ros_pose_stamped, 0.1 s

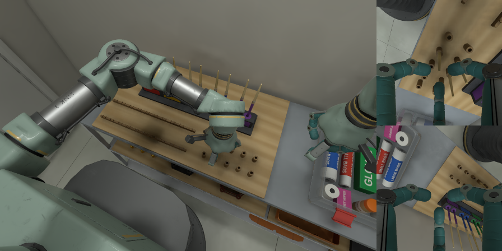R 461 -348 1091, 0 1 -100, -13 99 1, 29, tips 0 -23 132, 20 11 132, -19 11 132. L 411 -125 920, 0 0 -100, 46 89 0, 30, tips 0 23 133, 20 -11 132, -20 -11 132. Base. Camera 161 -168 1565, 40 24 -89, 45 -89 -4
right_pose: {position: {x: 0.4606, y: -0.3481, z: 1.0909}, orientation: {x: -0.065, y: 0.998, z: 0.003, w: 0.001}}
right_gripper: {position: 0.0294}
right_thumb: {thumb_x: 0.0000, thumb_y: -0.0228, thumb_z: 0.1324}
right_index: {index_x: 0.0198, index_y: 0.0113, index_z: 0.1323}
right_middle: {middle_x: -0.0194, middle_y: 0.0113, middle_z: 0.1323}
left_pose: {position: {x: 0.4105, y: -0.1245, z: 0.9196}, orientation: {x: -0.236, y: -0.972, z: 0.001, w: 0.001}}
left_gripper: {position: 0.0297}
left_thumb: {thumb_x: 0.0000, thumb_y: 0.0230, thumb_z: 0.1327}
left_index: {index_x: 0.0200, index_y: -0.0114, index_z: 0.1323}
left_middle: {middle_x: -0.0196, middle_y: -0.0111, middle_z: 0.1322}
base: {forward: 0.0000, left: 0.0000, turn_left: 0.000}

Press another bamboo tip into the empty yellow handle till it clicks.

right_pose: {position: {x: 0.4607, y: -0.3480, z: 1.0910}, orientation: {x: -0.065, y: 0.998, z: 0.003, w: 0.001}}
right_gripper: {position: 0.0291}
right_thumb: {thumb_x: 0.0000, thumb_y: -0.0227, thumb_z: 0.1324}
right_index: {index_x: 0.0194, index_y: 0.0115, index_z: 0.1323}
right_middle: {middle_x: -0.0192, middle_y: 0.0114, middle_z: 0.1320}
left_pose: {position: {x: 0.4106, y: -0.1247, z: 0.9003}, orientation: {x: -0.236, y: -0.972, z: 0.001, w: 0.000}}
left_gripper: {position: 0.0133}
left_thumb: {thumb_x: 0.0000, thumb_y: 0.0125, thumb_z: 0.1327}
left_index: {index_x: 0.0115, index_y: -0.0064, index_z: 0.1323}
left_middle: {middle_x: -0.0111, middle_y: -0.0061, middle_z: 0.1322}
base: {forward: 0.0001, left: -0.0001, turn_left: 0.000}
